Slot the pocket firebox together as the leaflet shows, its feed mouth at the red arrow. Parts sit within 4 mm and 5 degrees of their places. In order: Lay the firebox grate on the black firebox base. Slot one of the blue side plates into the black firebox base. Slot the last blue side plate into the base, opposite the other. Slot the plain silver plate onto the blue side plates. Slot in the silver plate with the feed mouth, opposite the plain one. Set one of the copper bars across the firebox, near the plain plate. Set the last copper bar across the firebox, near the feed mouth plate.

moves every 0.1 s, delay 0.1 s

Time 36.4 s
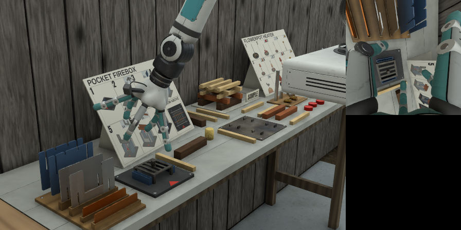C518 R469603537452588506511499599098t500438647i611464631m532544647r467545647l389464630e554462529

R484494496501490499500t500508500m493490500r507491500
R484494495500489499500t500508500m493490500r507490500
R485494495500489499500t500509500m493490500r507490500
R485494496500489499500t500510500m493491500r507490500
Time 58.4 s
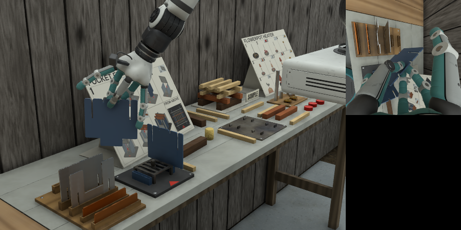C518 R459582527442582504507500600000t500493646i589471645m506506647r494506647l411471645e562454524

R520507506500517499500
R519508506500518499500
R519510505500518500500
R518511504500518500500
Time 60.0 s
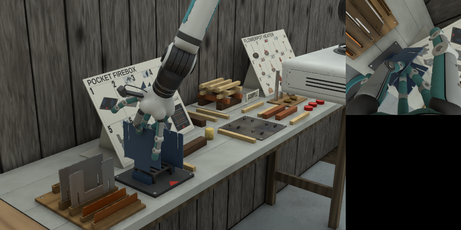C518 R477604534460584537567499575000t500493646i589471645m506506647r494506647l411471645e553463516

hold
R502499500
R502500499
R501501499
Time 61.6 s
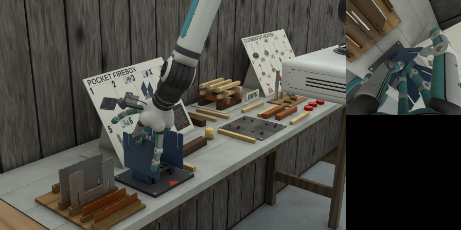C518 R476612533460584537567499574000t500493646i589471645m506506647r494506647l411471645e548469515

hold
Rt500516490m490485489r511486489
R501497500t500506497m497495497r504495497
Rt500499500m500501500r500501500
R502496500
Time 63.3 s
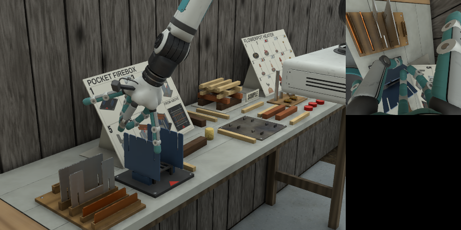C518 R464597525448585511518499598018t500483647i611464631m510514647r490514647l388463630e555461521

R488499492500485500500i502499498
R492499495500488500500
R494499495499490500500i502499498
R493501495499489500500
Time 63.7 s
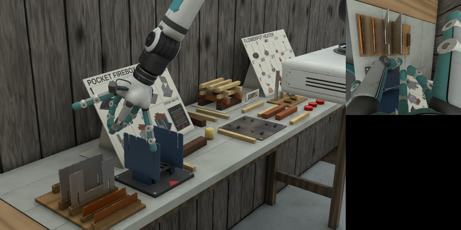C518 R459598522448586499496499600018t500483647i612464630m510514647r490514647l387463629e553463523

R489502493499485501500i501500499
R487503492499482501500
R486504492499481500500
R486504492500481500500
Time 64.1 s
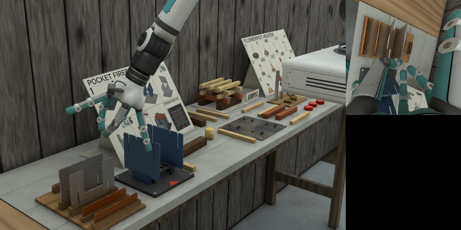C518 R453599518450585486473500596018t500483647i613463629m510514647r490514647l387463629e549467526

R487505491500481501500
R487506492499481501500
R487508492499481500500
R487509492499481501500
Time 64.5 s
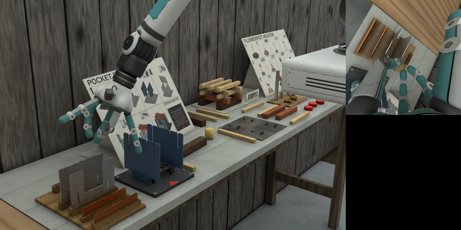C518 R447602514456585472446500584018t500483647i613463629m510514647r490514647l387463629e543475528

R487511492499482501500
R487513492499484501500
R491514494499489500500
R495512496500495500500
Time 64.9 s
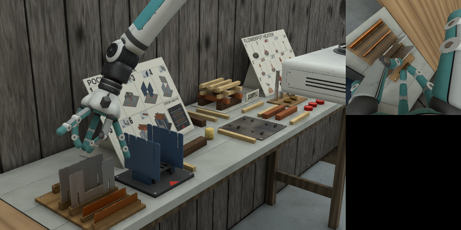C518 R441607511463585461428500569018t500483647i613463629m510514647r490514647l387463629e539484529

hold
R501500499
hold
hold
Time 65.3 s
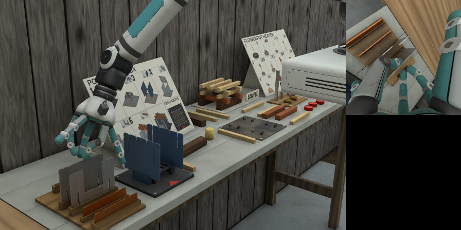C518 R440611510465585460425501566018t500483647i613463629m510514647r490514647l387463629e537488529

R501503501
R501507501t500502500m499499500r501499500
R501510500500499501500t500505500m497496500r503496500
R501511500t500505500
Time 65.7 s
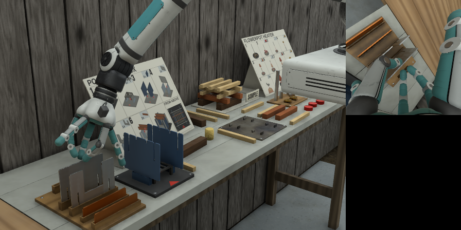C518 R439613510465585460425500566017t500484647i613463629m510513647r490513647l387463629e536490529

R502510500t500505500m497496500r503496500
R502507500t500505500m497495500r503496500
Rt500505500m497495500r503496500
R502500500t500506500m496495501r504495500
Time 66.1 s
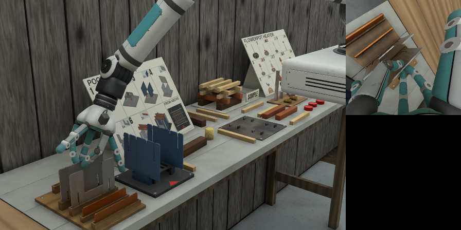C518 R439617510465584460424500565007t500490647i613463629m507509647r493509647l387463629e535493530

Rt500501499m495495501r505494501
Rt500504497i499500501m496496496r504497497l501500501
Rt500508494i495502505m494494492r505494493l504501503
Rt500511493i494502505m493493491r507493491l506502505
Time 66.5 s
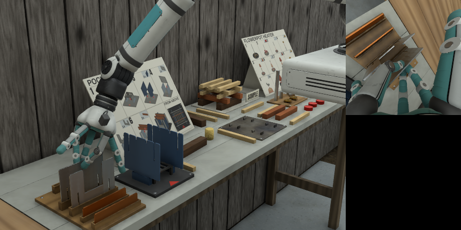C518 R440618510465585460424500565002t500491647i613463629m506506649r494507649l388463630e535493530

Rt500510494i494502505l506502505
R502496500t500509495i494502505m493492494r507492494l506502505
R502494500i494502505l506502505
R501489500i494502505l506502504
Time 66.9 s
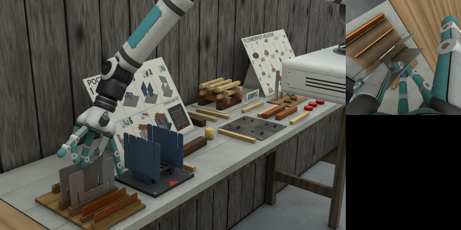C518 R440618510465585460424500565001t500493646i605466636m506507647r494507647l395466636e535493530

R501484500i494502504l506502504
R502475501i497501502m494491494l506502504
R502467501l507502504
R502461500i497501502l507502504
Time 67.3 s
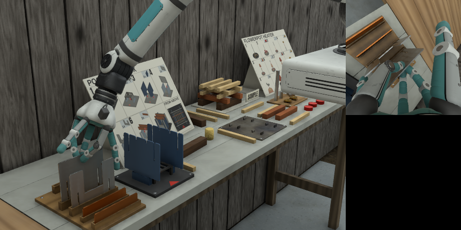C518 R439612510465585460424500565001t500493646i599468640m506507647r494507647l401468640e537489529

R502461500
R501466500l504502502
R502474500
R502485500
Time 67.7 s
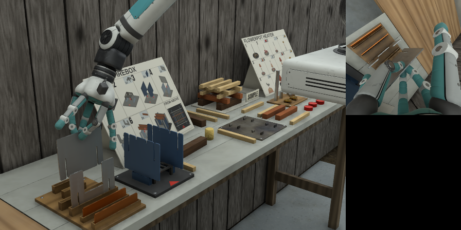C518 R440595510465585460424500565001t500493646i596469642m506507647r494507647l409470644e542478529

Rl502500501
hold
hold
R504494504
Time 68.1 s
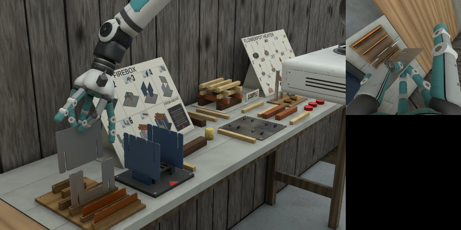C518 R440593510465585460424500565001t500493646i596469642m506507647r494507647l411471645e542477529

R508490508
R515483516
R521479523
R527475530
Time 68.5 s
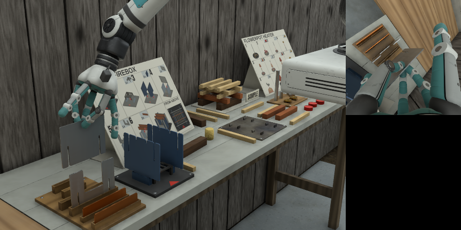C518 R444589515465584460424500565001t500493646i596469642m506507647r494507647l411471645e547471532

R530475535
R532477537
R533480538500500499500
R533483539
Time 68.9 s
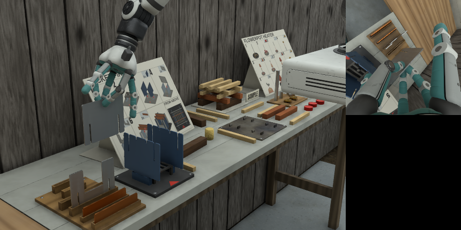C518 R455580528465584460424500565001t500493646i596469642m506507647r494507647l411471645e555462537

R534487539m494492495r508492494
R533493537
R529499533
R521507524
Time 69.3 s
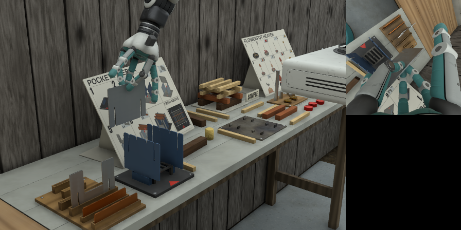C518 R470575546465584459425500566001t500493646i596469642m506507647r494507647l411471645e565455545

R513511514
R507513506
R503511502
R502506500
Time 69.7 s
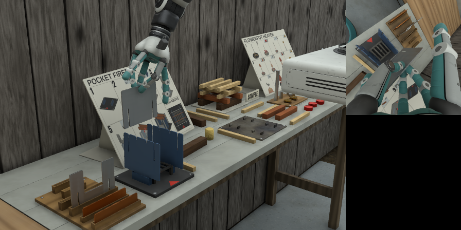C518 R475581552465585459424501565001t500493646i596469642m506507648r494507647l411471645e564457547

hold
R502497500500501500500
hold
hold
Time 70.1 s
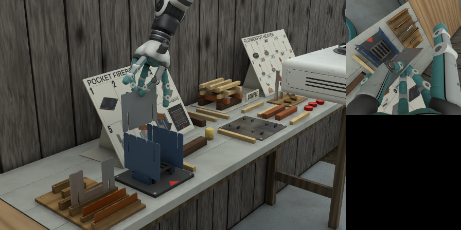C518 R475582552465585460425501566001t500493646i596469642m506507648r494507647l411471645e564457547

R501501502
R501504503500501500500
R502505502
R502505500
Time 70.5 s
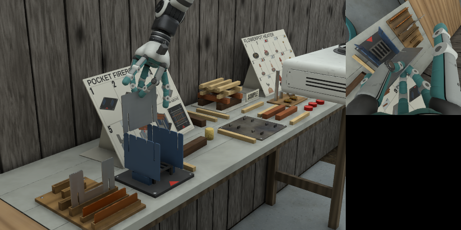C518 R475584553465585460425501567001t500493646i596469642m506507648r494507647l411471645e563458548

R502507500
R502510500
R502515500
R502521500
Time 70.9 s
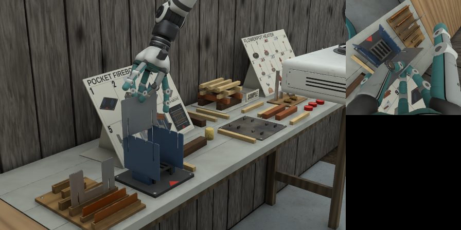C518 R475587552465585460425501567001t500493646i596469642m506507648r494507647l411471645e561460549

R502526500
R502529500
R502530499
R502528499
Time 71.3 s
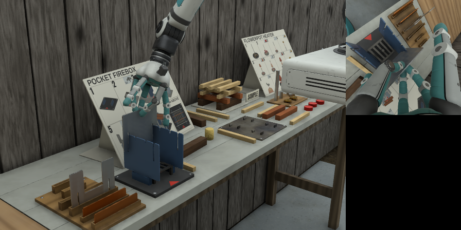C518 R475601552465585460426501567001t500493646i596469642m506507648r494507647l411471645e554469552

R502523499
R502517500
R501510500m493492494r507492494
R501506500
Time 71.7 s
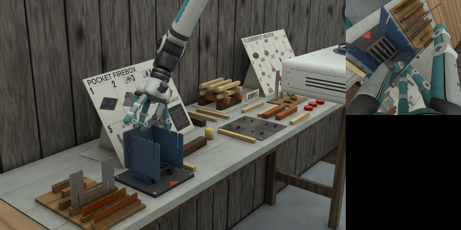C518 R475610552465585460425501567001t500493646i596469642m506507648r494507647l411471645e551473553

hold
R502499500
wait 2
Rt500505498m496496497r503496497
R502497500t500499500m500499500r500499500
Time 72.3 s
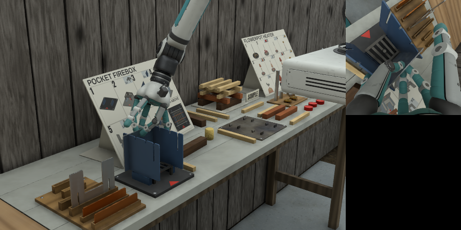C518 R475612552465585460426501567001t500492646i596469642m506507647r494507647l411471645e550475553

Rm500501500r500501500
R501497500m501501500r500501500
R501491500t500500499r500501499
R501482499t500499499m501501499r500501499
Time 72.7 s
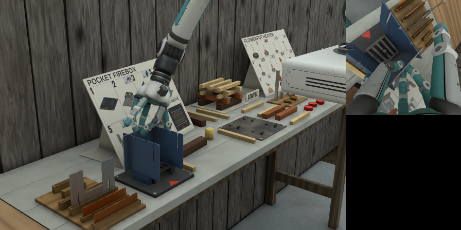C518 R475611552465585460426501567005t500491647i596469642m507508648r493509648l411471645e550474553

R498471494502500499500t500495499i501500499m502504499r498503499l498500499
R495465486504500497500t500492500i509497494m503506499r497505500l488496493
R487469473507500494500t500494501i512496491l484495490
R480479461509500492500i512496490l485495490
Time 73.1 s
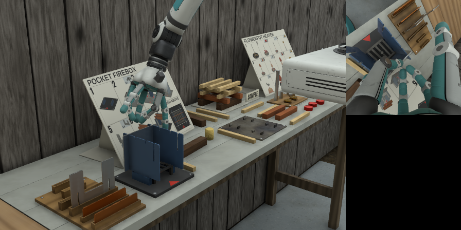C518 R472598546469589465426500567016t500484646i604466637m510513646r490512647l402468640e554465545

R475491453510499491500i507497494m500501500l488496491
R473500451511499491500i507498494l491497493
R474507452511500490500l494498495
R475511453511500490500i504499496l497499497
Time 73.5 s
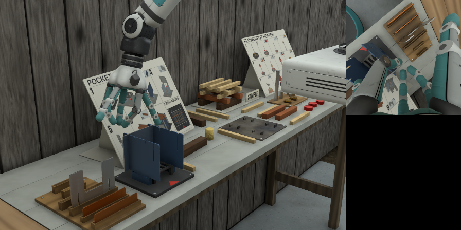C518 R460598525483597480425500566018t500483647i611464631m510514647r490514647l389464630e547470530

R476516454511500491500
R477520455511500492500
R481527461510500492500i503499497
R485533469508500494500
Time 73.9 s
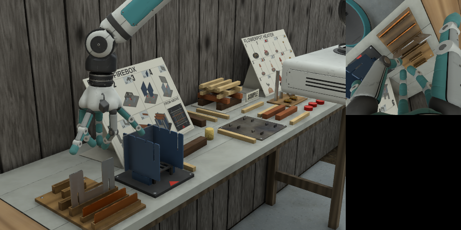C518 R450605508495600495424500566018t500483647i610465632m510514646r490514647l388463629e539482519

R491538482504500497500
R498538494
R501530500
R502519501
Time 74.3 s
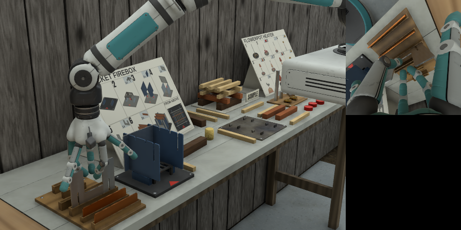C518 R447623502501600500425500566018t500483647i611464631m510514646r490514647l388463629e532504513

R502509500
hold
hold
hold
R501502500
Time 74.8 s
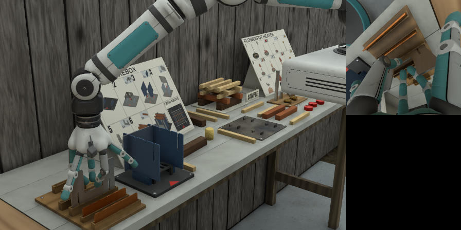C518 R447626502500600500424500566018t500483647i611464631m510514646r490514647l388463629e532506512

R502507500t500503499i502499498m499499500r502498499
R502511501t500506499m497496500r504495499
R502511501t500505500
R502509500t500504500m497496500r503496500
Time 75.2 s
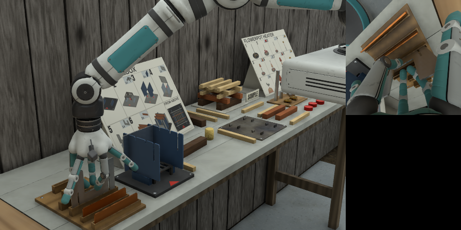C518 R447629502500600500424500566014t500486646i612464630m509513647r491512647l388463629e531509512

R502506500t500504500m497496500r503496500
R501503500t500505500m497496500r503496500
Rt500505500m496495499r505495501
R502499500t500499500m495494501r503497501
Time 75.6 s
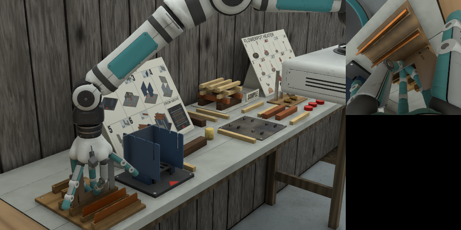C518 R447633502500600500424500566004t500491647i612464630m507509648r493508648l388463629e531512512

Rt500503498m496496499r503497497
Rt500507495i498501501m495494494r505494493l503501503
Rt500511494i495502505m493493491r507492492l506502505
Ri493502506l506502505
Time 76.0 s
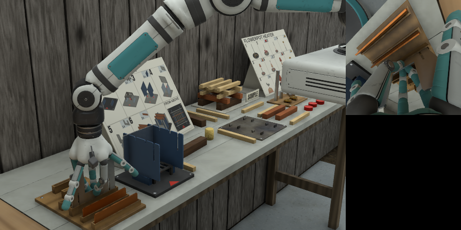C518 R447633502500600500424500566002t500492646i610464632m506507648r494507648l389464630e531511512

R501496500i494502505m493492494r507492494l506502505
R501494500i494502504l506502505
R501490500i495501503l506502504
R502484500i496501503l506502504
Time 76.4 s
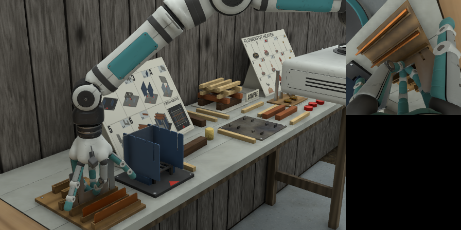C518 R447632502500600500424500566001t500492646i603467638m506507647r494507647l395466636e531511512

R502475500i494502504l506502504
R501466500l507502504
R501461500i498501501m493493494l507502504
R502461500i499500501l507502504
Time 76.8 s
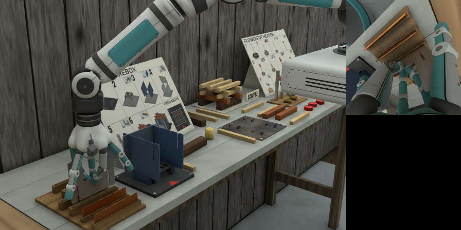C518 R447621502500600500424500566001t500492646i596469642m506507648r494507647l404469641e533500513

R502466500i498501501l506502503
R502474500i499500501m494493495r508491494
R501485500i501500499
Ri501500499
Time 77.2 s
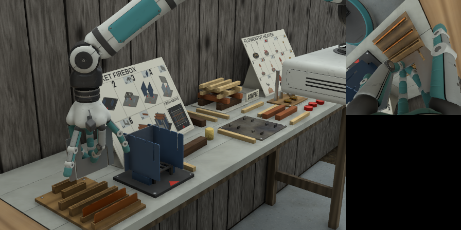C518 R447608502500600500424500566001t500493646i596469643m506507647r494507648l411471645e535493513

Ri503499498
Rm493492494
R503497501
R506494503
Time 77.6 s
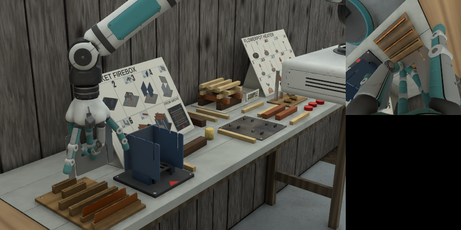C518 R447608502500600500424500566001t500492646i597469642m506507647r494507648l411471645e535493513

R510490506
R518484512
R527479519
R535476524501500501500
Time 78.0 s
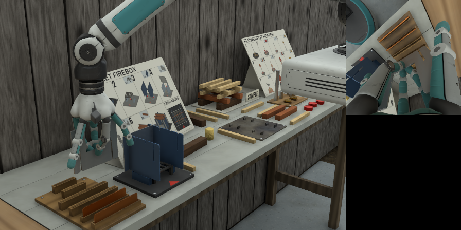C518 R453604506500600500424500566001t500492646i600468640m506507647r494507648l411471645e540482516

R539475527
R541476528501500500500
R542480529
R543484530501500500500
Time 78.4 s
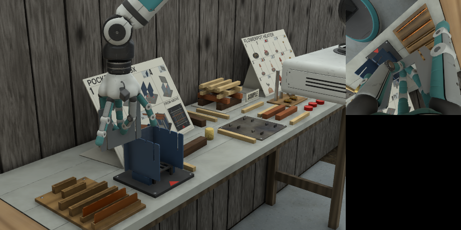C518 R469594518498600501424498566001t500492646i600468640m506507647r494507648l411471645e551465521

R543487530
R542493529501499499500
R538499526
R528506519501500500500
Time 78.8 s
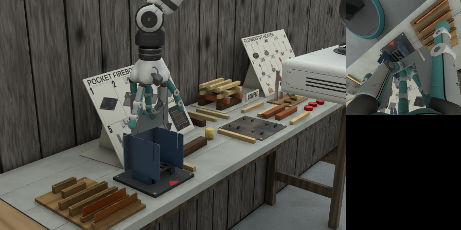C518 R485590529498600502424498565001t500492646i600468640m506507647r494507648l411471645e560456525

R517511511
R508513505
R503511501
R501505500
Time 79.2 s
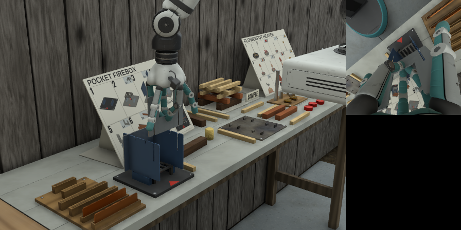C518 R493596535498600502424497565001t500492646i600468640m506507647r494507648l411471645e560456528

R501500500
hold
hold
R501501500
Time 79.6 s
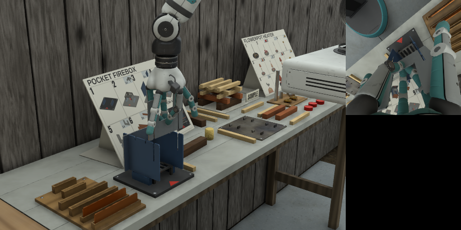C518 R493597535498600503424497565001t500492646i600468640m506507647r494507648l411471645e560456528

R501504500
R501506500
R502506500r507490493
R502507500
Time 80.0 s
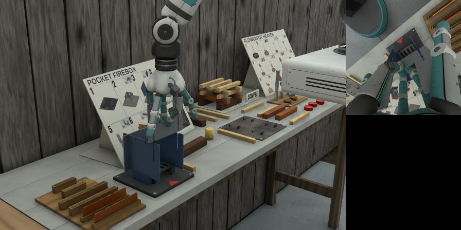C518 R493599535498600503424497565001t500492646i600468640m506507647r494507648l411471645e559457528

R502509500501500500500
R502515500
R502521499501500501500
R502526499501500502500
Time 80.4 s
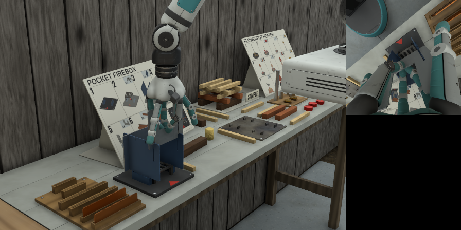C518 R493604535499600503424497565001t500492646i600468640m506507647r494507648l411471645e556460528

R502529500502500503500
R502530500503500504500
R502528499503500504500
R502523499502500503500
